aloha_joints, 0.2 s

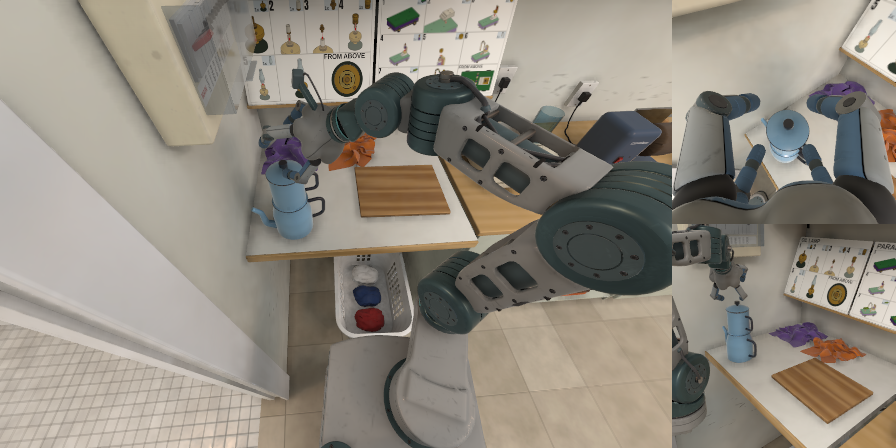R joints 14 -55 -20 118 -19 30 130, 477 310 324, 38 70 -61, 44 -71 -55, 88, tips 0 -55 158, 53 0 158, 0 52 158, -53 0 158. Torso joints 595. Base. Camera 14 169 679, 60 5 -80, 8 -100 0
[0.241, -0.953, -0.352, 2.058, -0.331, 0.525, 2.274, 0.55, 0.000, -0.055, 0.158, 0.053, 0.000, 0.158, 0.000, 0.052, 0.158, -0.053, 0.000, 0.158, 0.595, 0.000, 0.000, 0.000]

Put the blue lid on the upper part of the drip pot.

[0.262, -0.987, -0.464, 2.075, -0.341, 0.616, 2.314, 0.68, 0.000, -0.064, 0.158, 0.065, 0.000, 0.158, 0.000, 0.064, 0.158, -0.065, 0.000, 0.158, 0.595, 0.000, 0.000, 0.000]
